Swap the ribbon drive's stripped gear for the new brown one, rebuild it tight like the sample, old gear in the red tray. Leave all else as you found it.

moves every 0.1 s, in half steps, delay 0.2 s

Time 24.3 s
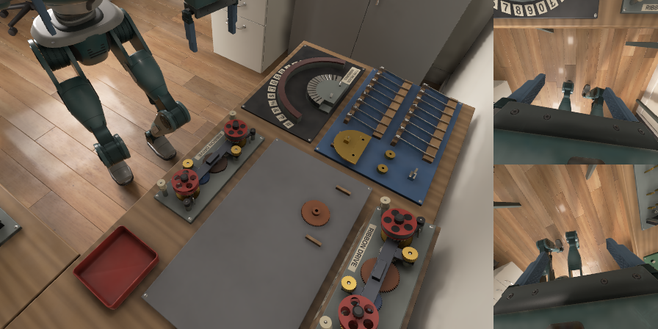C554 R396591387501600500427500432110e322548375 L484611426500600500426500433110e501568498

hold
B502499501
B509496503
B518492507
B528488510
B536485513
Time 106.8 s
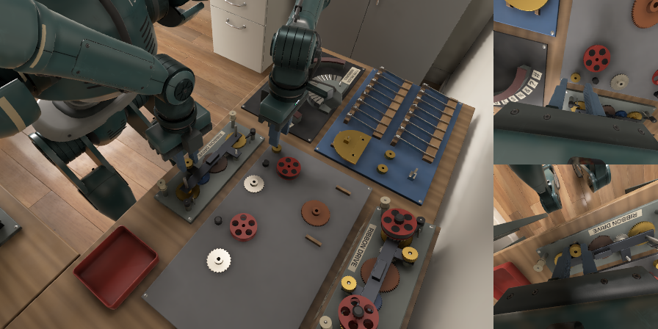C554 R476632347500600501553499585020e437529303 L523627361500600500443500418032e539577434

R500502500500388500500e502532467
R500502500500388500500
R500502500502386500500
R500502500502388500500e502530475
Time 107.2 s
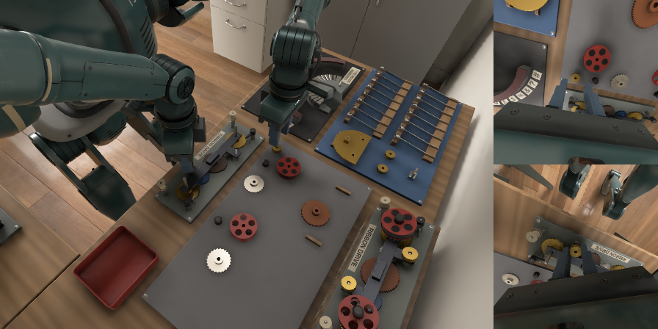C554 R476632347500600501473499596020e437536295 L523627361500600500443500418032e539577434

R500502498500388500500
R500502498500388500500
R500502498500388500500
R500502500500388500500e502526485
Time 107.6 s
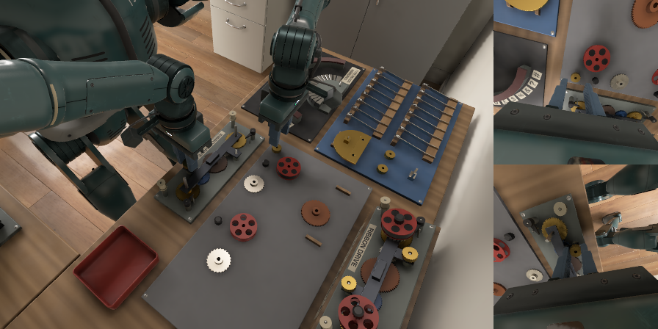C554 R476632347500600501410500545020e438543290 L523627361500600500443500418032e539577434

R500502500500388500500
R500502500500388500500e503522487
R500502500500386500500
R500502500500386500500
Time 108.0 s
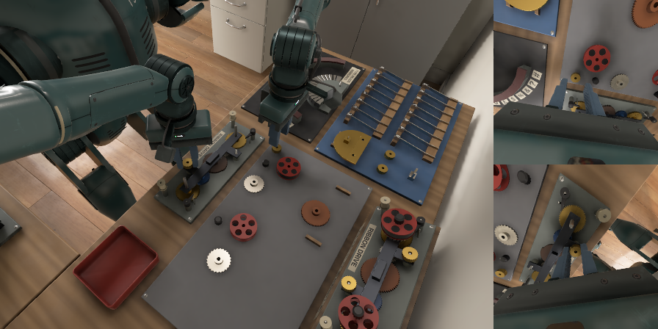C554 R476632347500600501403500474020e438547288 L523627361500600500443500418032e539577434

R500502500500388500500e502524489
R500502500500390500500
R500502500500388502500e502520491
R500502500500388502500
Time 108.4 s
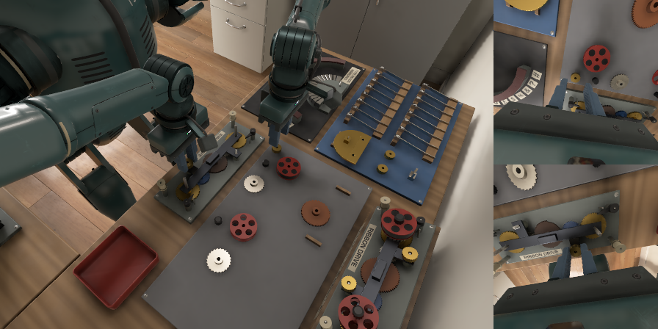C554 R476632347500600501455501411020e439552285 L523627361500600500443500418032e539577434

R500500500500388500500e501516494
R500500500500388500500
R498500500500394500500e501514496
R500500500500434500500
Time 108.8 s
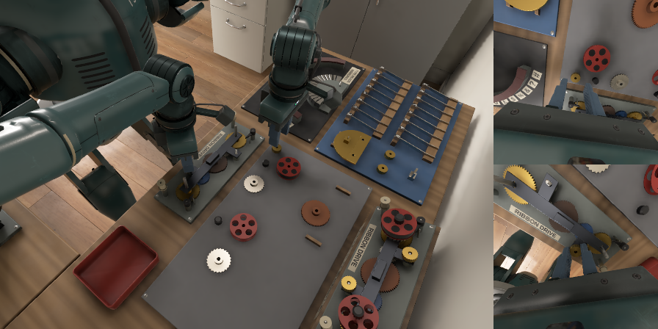C554 R476632347500600501536501407020e439557283 L523627361500600500443500418032e539577434

R500500500500476500500
hold
hold
R500488500
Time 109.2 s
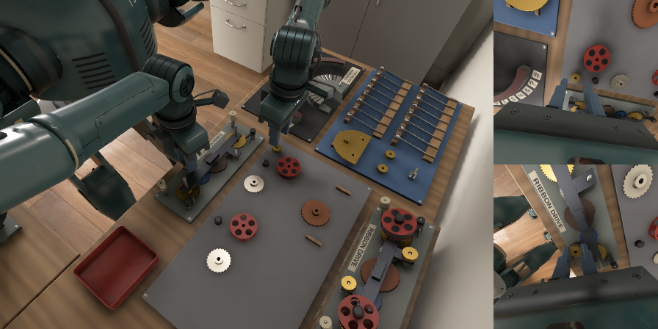C554 R476632347500600501570501428020e439559283 L523627361500600500443500418032e539577434

R500474500
R500464500
R500462498500502500500
R502458489500510500500
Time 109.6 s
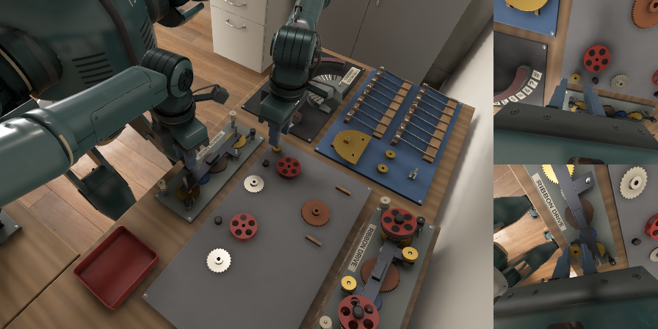C554 R476628347500600501569501428020e438558283 L523627361500600500443500418032e539577434

R505460478500520500500
R507476469500528500500e473486490
R508496465500534502500e474494486
R507506463500536500500e478502487
